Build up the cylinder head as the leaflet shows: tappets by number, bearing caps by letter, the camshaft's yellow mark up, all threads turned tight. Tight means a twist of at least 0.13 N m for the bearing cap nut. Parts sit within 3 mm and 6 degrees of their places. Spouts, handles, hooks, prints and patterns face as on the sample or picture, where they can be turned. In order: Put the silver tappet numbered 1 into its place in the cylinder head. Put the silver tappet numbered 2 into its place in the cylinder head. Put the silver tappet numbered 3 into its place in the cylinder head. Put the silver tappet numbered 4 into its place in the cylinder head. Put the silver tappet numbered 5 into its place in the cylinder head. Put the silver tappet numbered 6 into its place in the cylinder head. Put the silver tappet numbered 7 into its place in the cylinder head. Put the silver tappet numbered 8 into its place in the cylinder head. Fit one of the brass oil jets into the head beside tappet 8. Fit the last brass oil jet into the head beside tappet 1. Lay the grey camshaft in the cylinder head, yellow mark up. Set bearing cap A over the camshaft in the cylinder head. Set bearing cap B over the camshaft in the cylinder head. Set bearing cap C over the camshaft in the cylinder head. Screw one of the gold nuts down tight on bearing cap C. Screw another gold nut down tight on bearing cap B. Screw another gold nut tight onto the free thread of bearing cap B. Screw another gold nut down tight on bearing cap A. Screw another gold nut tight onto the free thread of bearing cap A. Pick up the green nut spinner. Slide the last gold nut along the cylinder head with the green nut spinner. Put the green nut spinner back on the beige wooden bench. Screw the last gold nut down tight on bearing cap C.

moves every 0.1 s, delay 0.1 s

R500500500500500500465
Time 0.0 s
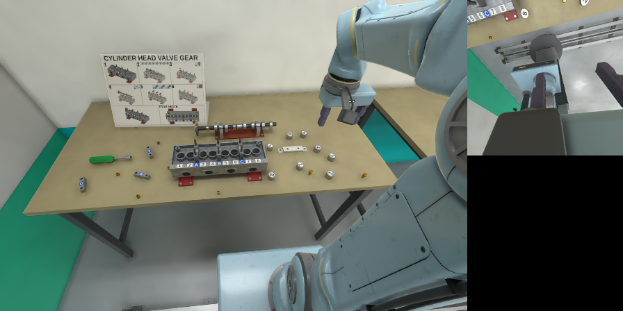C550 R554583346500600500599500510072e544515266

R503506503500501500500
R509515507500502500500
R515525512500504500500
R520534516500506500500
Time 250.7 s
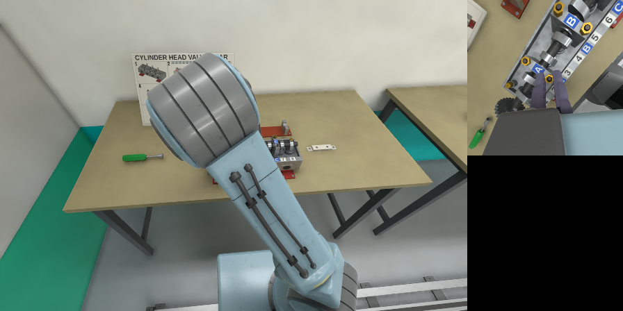C550 R496634374535583544578499438012e492535294

hold
hold
R500500500
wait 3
R499500499500500500510
R498500499499500502509
R498500499495500505500
R500501501491500508500
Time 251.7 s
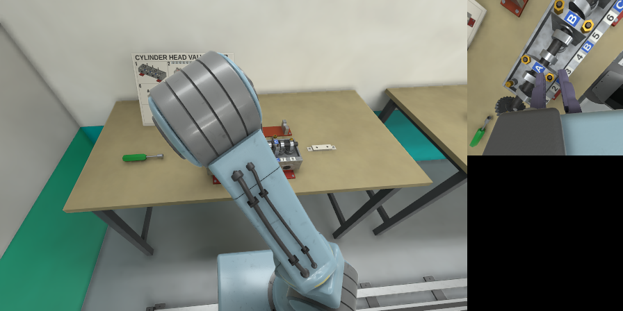C550 R496634374534584542578500438021e492534295

R501501501488500510500
R499501500488500510500
R499500499488500510500
R499501499488500510500
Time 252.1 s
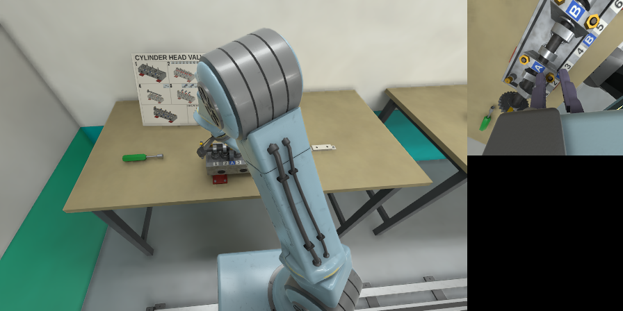C550 R495634374521594527578500438021e503531302

R500501499487500510500
R499501499487500510500
R499501499488500510500
R499501499489500510500
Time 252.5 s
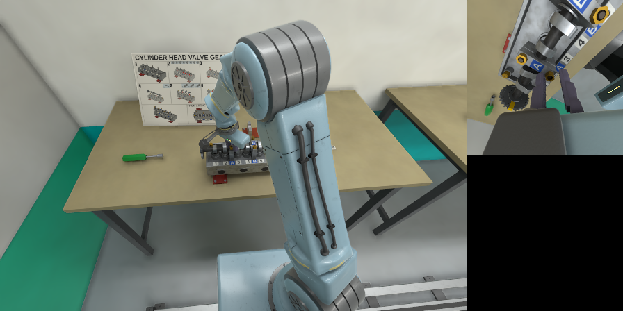C550 R495634373507599508578500437021e513531310

R499501499493500506500
hold
hold
hold
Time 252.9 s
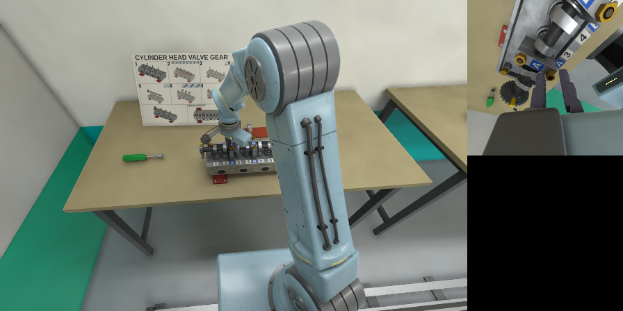C550 R495635373500600500578500437021e517532314

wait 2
R504500503500494500500
R507500506500489500500
R506500505500487500500
R506500503500487500500
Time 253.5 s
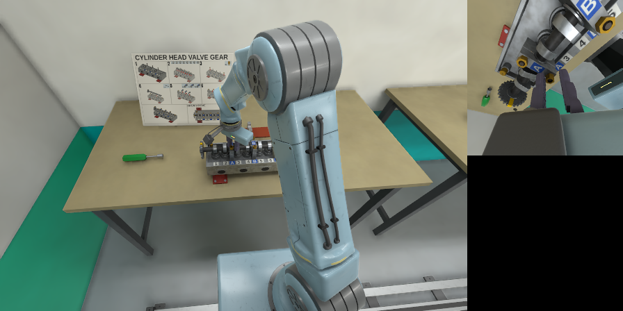C550 R496635374500600500583500444021e518532315

R508500500500487500500
R509500497500487500500
R508500495499487500500
R506500496499486499500
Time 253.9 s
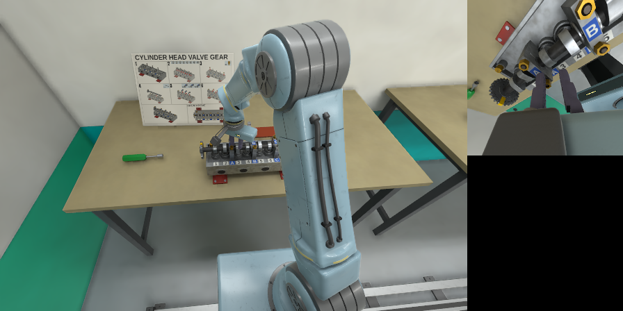C550 R498635375499600500592501462021e521532315

R505500497500487499500
R503500496500487500500
R500500494500487500500
R498500491500487500500
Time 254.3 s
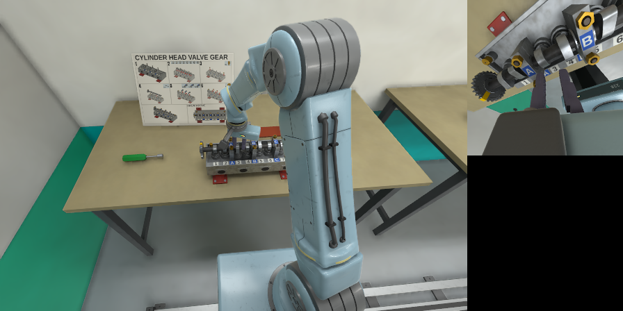C550 R501635374500600500598500481021e524531315

R498500489500487500500
R498500490500487500500
R498500493500487500500
R497500497500487500500
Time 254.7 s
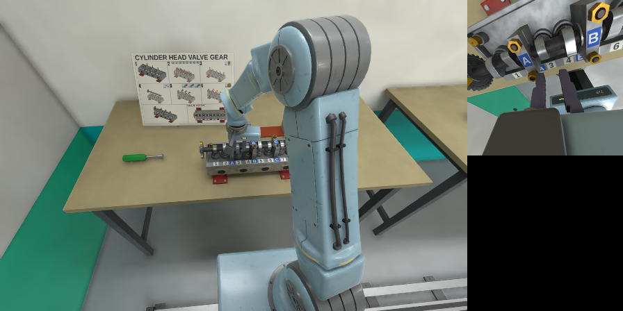C550 R500635370500600500600500501021e525530313

R495500499500486500500
R493500500500487501500
R492500500500487501500
R493500499500487500500
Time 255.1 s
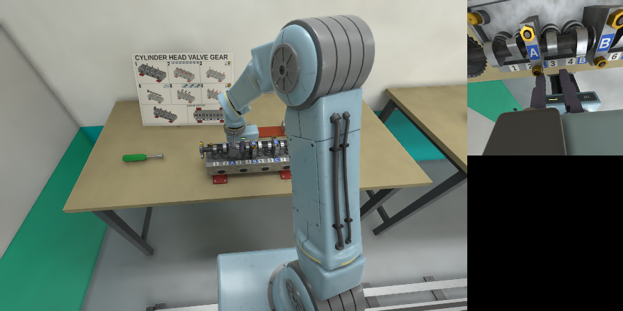C550 R499635369500600500598500521021e526530314

R493500500500487500500
R495500502500487500500
R497500506500487500500
R496500509500487500500
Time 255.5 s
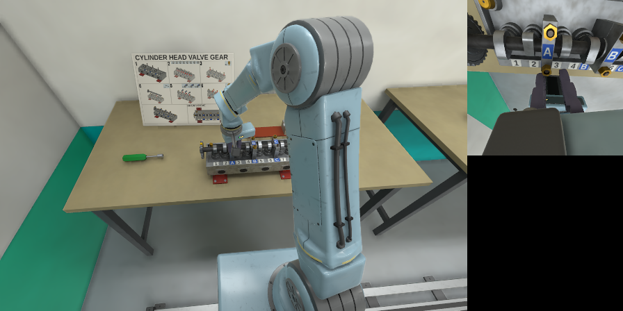C550 R496635369500600500592500540021e526530315

R495500511500487500500
R495500510500488500500
R497500507500488500500
R500500505500487500500
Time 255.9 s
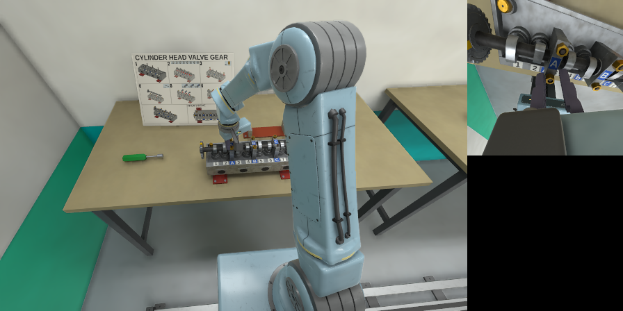C550 R494635373500600499582500557021e526532318

R503500505501487500500
R505500506501488500500
R505500504500493500500
hold
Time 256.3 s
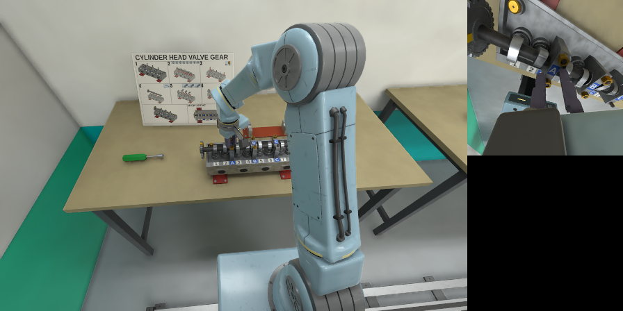C550 R494635375500600500569500572021e528533320

hold
hold
R503500502
R506500504
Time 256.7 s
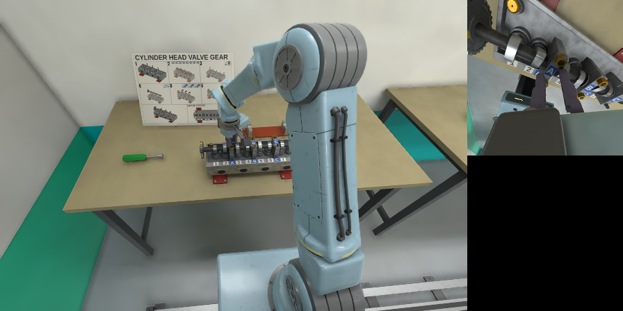C550 R495635375500600500568500573021e528533320

R507500503
R506500500
R506500496500499500500
R508500493
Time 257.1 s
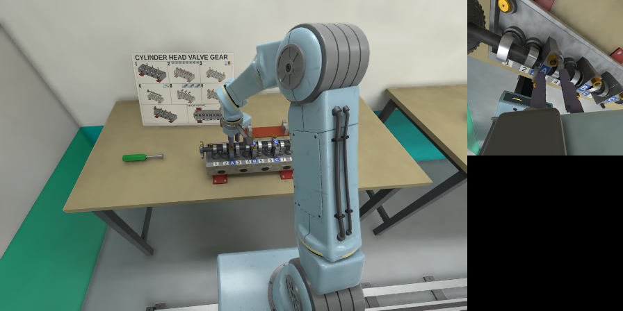C550 R497635376500600500568500573021e529533321

R509500490
R507500490
R504500492
R501500493
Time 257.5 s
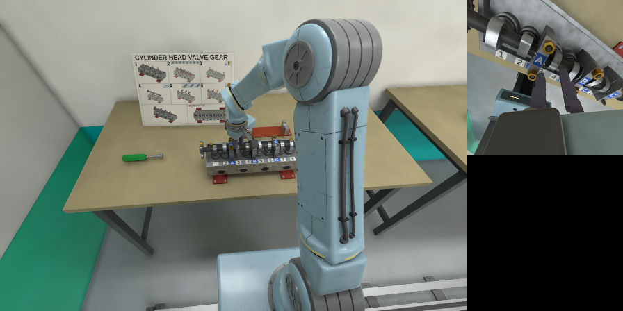C550 R501635373500600500568500574021e531532318

R497500493
R494500493
R493500494
R493500495
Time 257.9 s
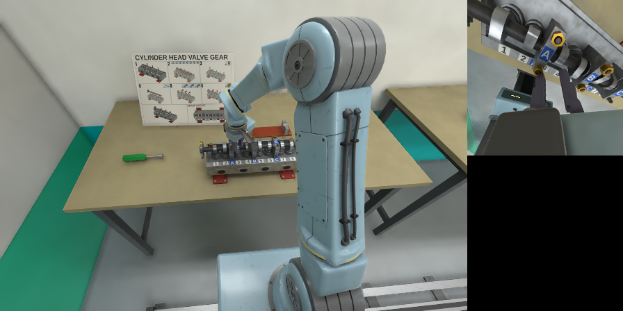C550 R500635370500600500567500574021e531531317

R493500496
R493500499500500500500
R493500504
R492500507
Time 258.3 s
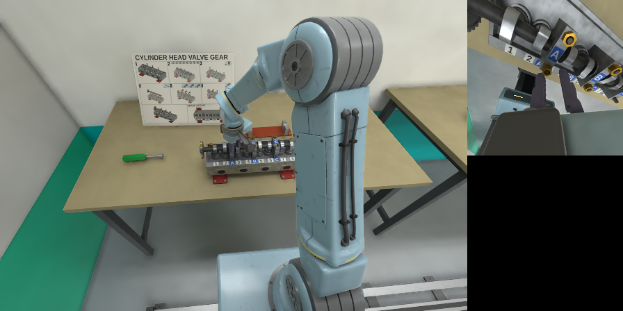C550 R497635369500600500568500574021e530531316

R491500509
R492500509
R495500507
R499500506
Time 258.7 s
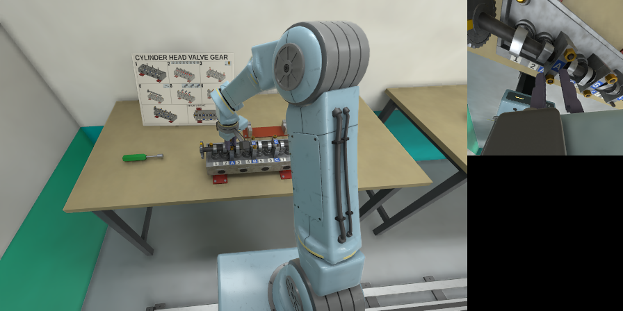C550 R494635373500600500568500574021e528532319

R503500506
R506500507
R508500508
R508499507
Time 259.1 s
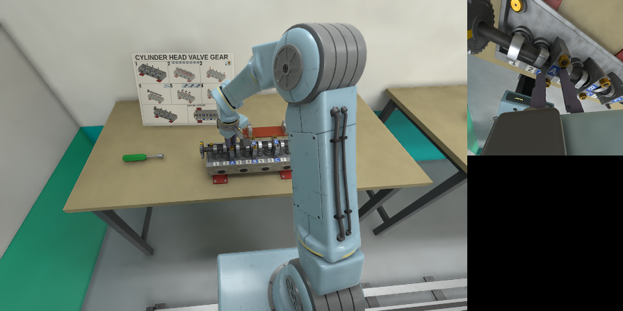C550 R494635375500600500568500574021e528533320

R507500504
R506500500
R506500496
R508500492
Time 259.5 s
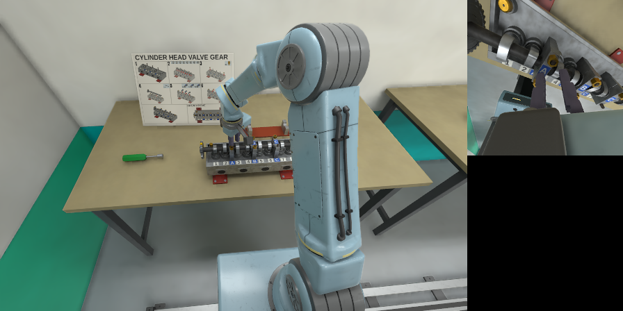C550 R497635376500600500568500574021e529533321

R509500490
R507500490
R504500491
R501500493
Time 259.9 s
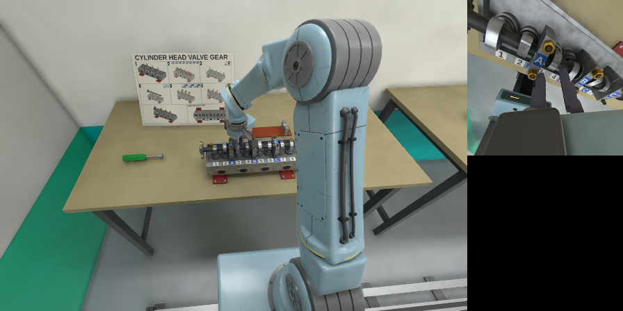C550 R501635373500600500568500573021e531532318

R497500494
R494500494
R493500493
R493500494
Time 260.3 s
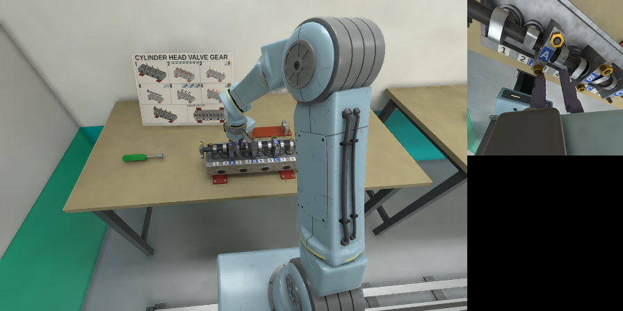C550 R500635371500600500568500574021e531531317

R492500496
R492500499
R492500504
R492501506
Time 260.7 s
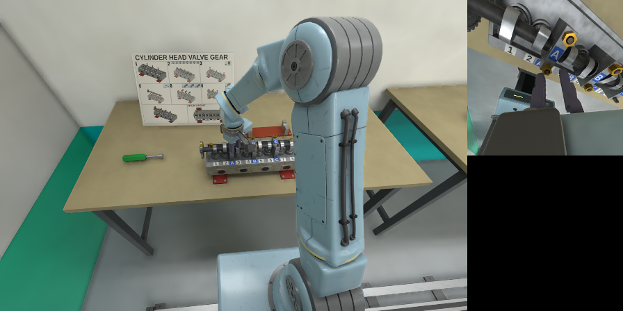C550 R497635369500600500568500574021e530531316

R494501506
R498501502
hold
hold
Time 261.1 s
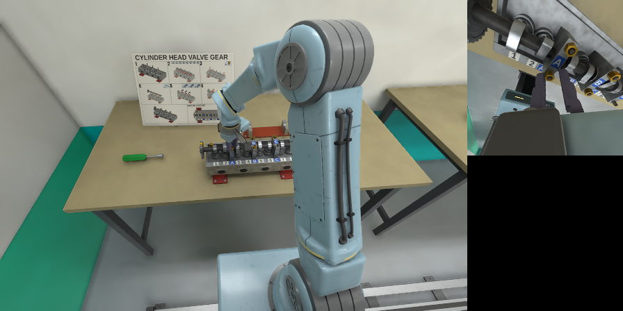C550 R495635371500600500568500574021e528532318

R500500500500500500486
hold
hold
hold
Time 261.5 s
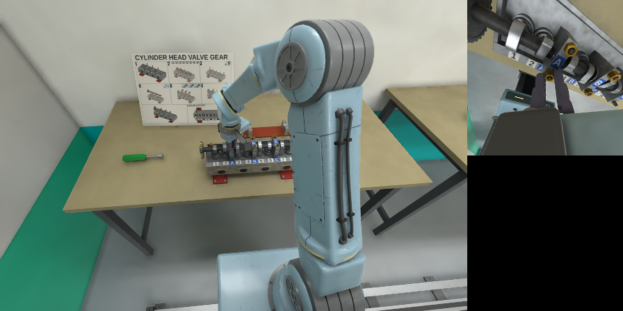C550 R495635371500600500568500574013e528532318

hold
hold
R499500500500503500500
R499500501500517500500
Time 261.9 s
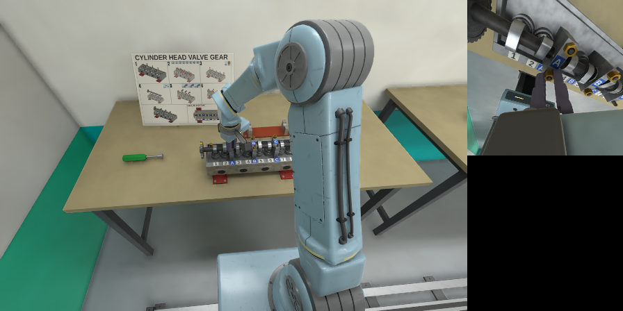C550 R495635371500600500568500573012e528532318

R499500501500531500500
R499500502500538500500
R499500502500539500500
R499500502500538500500
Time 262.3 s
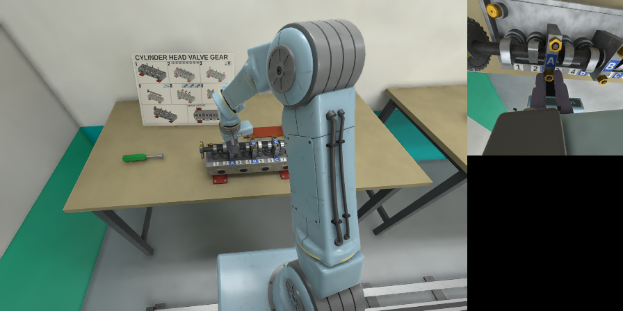C550 R495635371500600500594500535012e525532317

R499500502500539500500
R500500502500539500500
R500500502500539500500
R500500502500539500500
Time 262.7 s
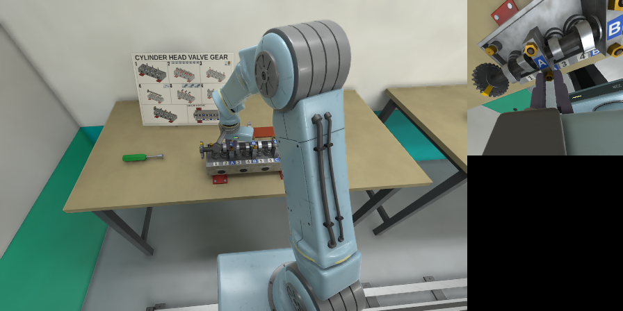C550 R495636372500600500597500476012e521532315

R501500502500539500500
R501500501500538500500
R501500501500538500500
R501499501500539500500
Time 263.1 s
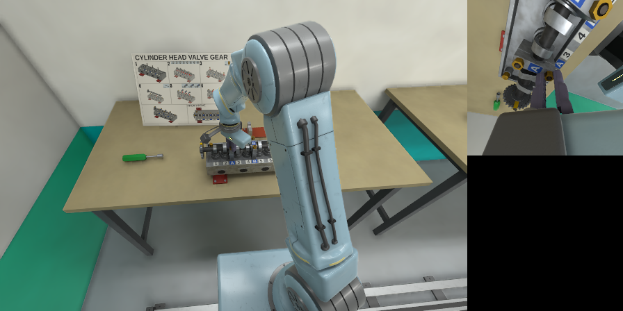C550 R495636373500600500567500426012e516532314

R502499500500539500500
R502499500501539500500
R502499500501538500500
R502499499500538500500
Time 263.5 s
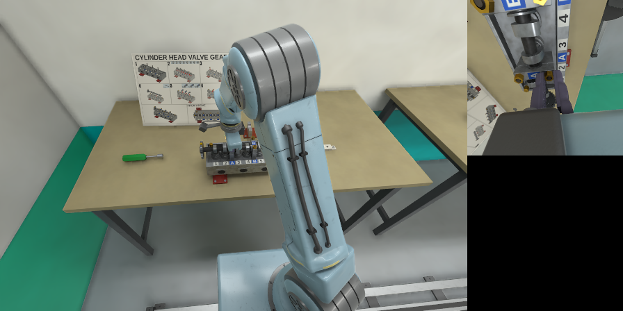C550 R496636373500600500513500401012e511533312

R502499499500538500500
R501499499500539500500
R501499498500539500500
R501499498500538500500
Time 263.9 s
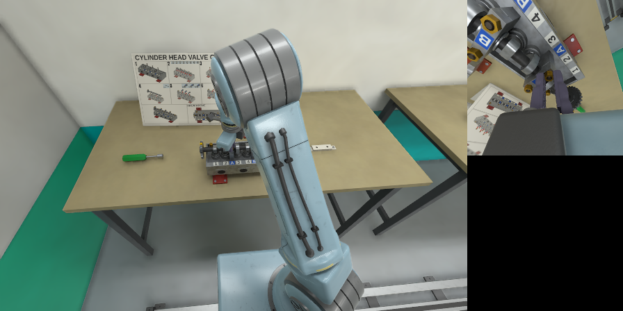C550 R497636373500600500456500410012e506534310

R501499498500539500500
R501499498500539500500
R500499497500539500500
R500499497500538500500e489503495
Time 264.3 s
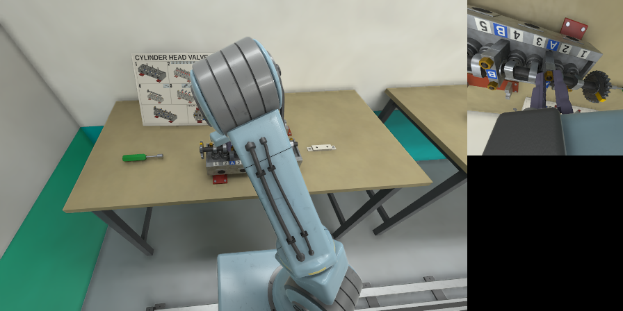C550 R498636373500600500413501451012e500535307

R499499497500535500500
R499499498500522501500
hold
R500500500500497500500
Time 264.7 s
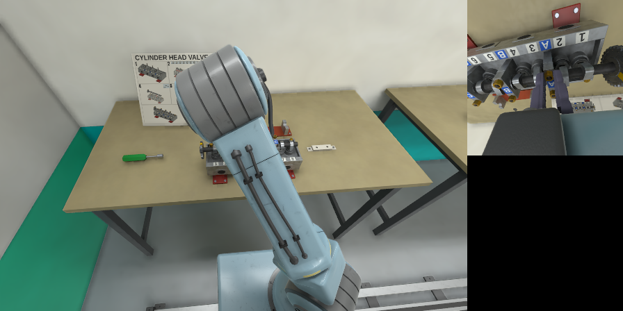C550 R498636372500600500401500490012e496537306

hold
hold
hold
hold
R500500499500507500500
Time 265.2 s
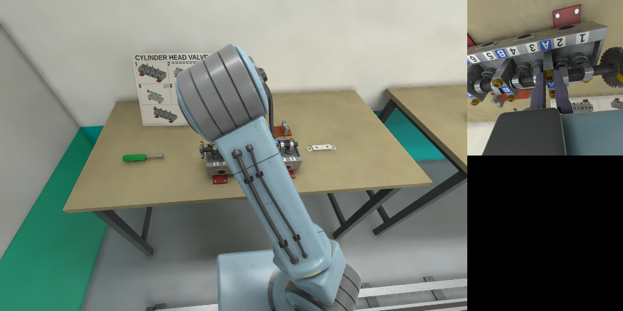C550 R498636372500600500401501487012e496537306

R499500499500514501500
R499500499500511501500
hold
hold
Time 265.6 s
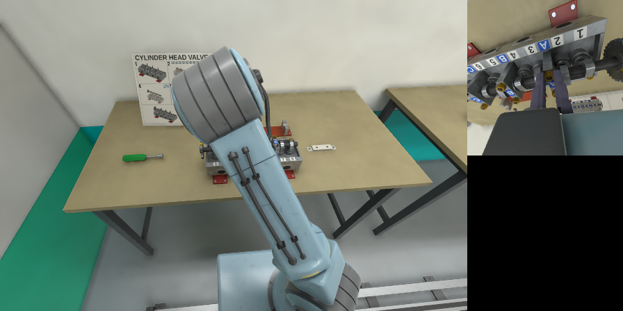C550 R498636372500600500400500499012e495537305

R500500500500501500510
R500500500500501500507
hold
hold
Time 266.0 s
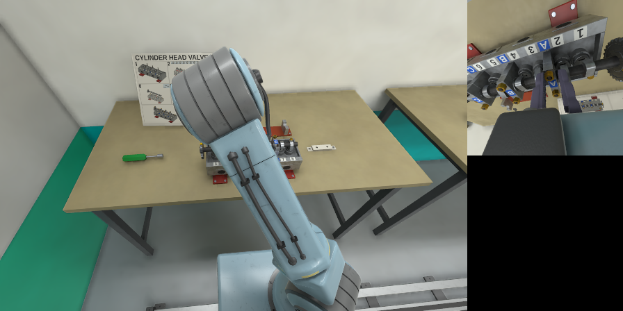C550 R498636372500600500400500500019e495538305

R499499500
R501493500
R502486499499499500500
R503485498499495500500
R502490498498491500500
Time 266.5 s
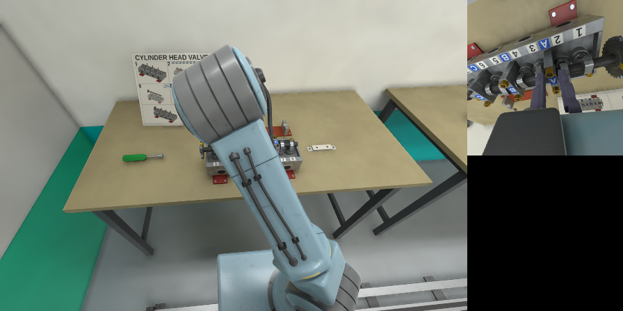C550 R499633372500600500400500499019e496536304

R502495497497488500500
R502499497497486500540
R502502496497484499540
R502503495496482499540
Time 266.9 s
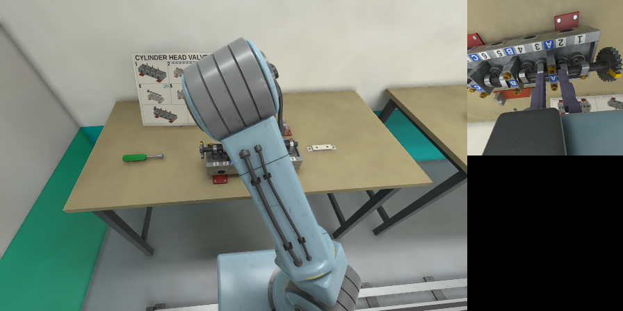C550 R499630371500600496402500482021e499534304

R503504495496482499540
R503504496496482498500
R503505496496482498500
R503505495496482498500
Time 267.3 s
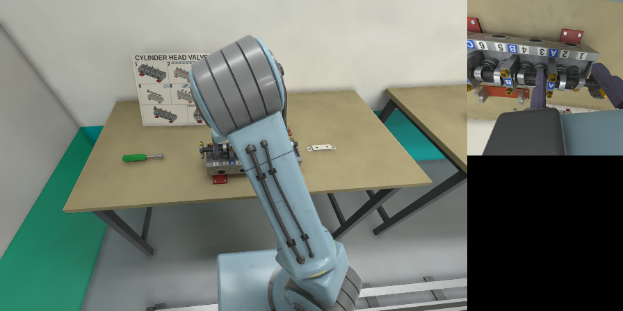C550 R501632369504600491410500456072e501535306

R504505495497482498500
R503505496497482498500
R503505496497482497500
R503505496497482497500
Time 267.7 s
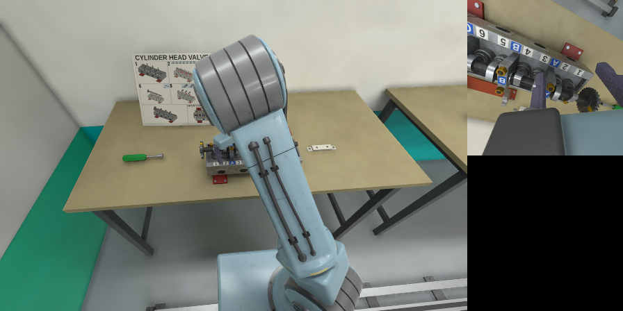C550 R502634367510599488426500432071e501535307

R503505496497483497500
R503505496498483497500
R503505496498482496500
R504505496498482496500
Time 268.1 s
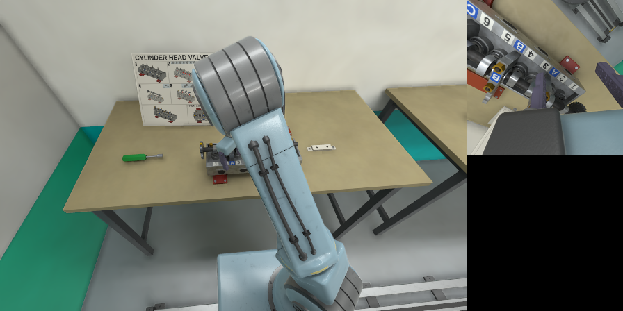C550 R503636365518598488447500415071e501535307

R503505497498482496500
R503504497499482496500
R503505497499482496500
R504505497499483497500
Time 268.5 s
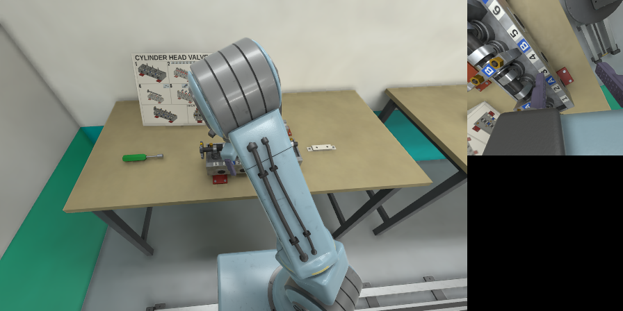C550 R505638363527596493473500404071e500535306

R503505497499482496500
R503505497500482496500
R502505497500482496500
R503505497500482496500
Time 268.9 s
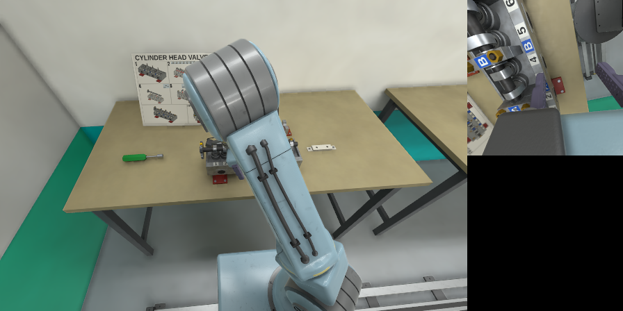C550 R506641362534594500501500400072e499535305

R503505497501482496500
R503505498501483496500
R503505498501482496500
R502506498501482496500
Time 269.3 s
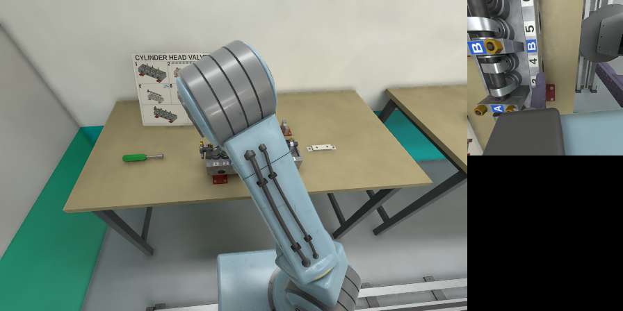C550 R508643361538592511528500404072e497535302

R502506497502482496500
R503506497502482497500
R503507497502482497500
R502508498503483497500
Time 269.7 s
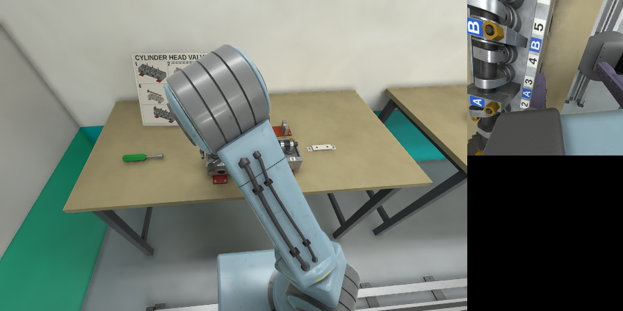C550 R509646360538589524554500416072e495535299

R501509498503483497500
R501509498503482497500
R501511498503482497500
R501514498503482497500
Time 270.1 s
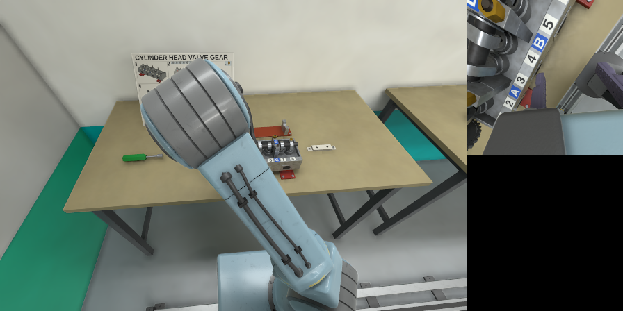C550 R510650359533587538575500434072e488537295

R501520498503483497500
R500525497503484498500
R500527498503489499500e455550495
R500525500e469541502
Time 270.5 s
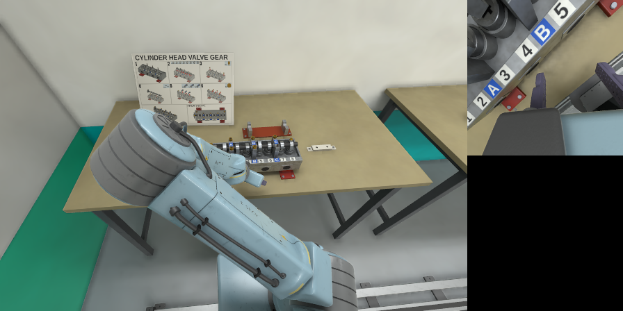C550 R510658358525584549590499456072e469552290

R500517500e484524504
Re496507502
hold
hold
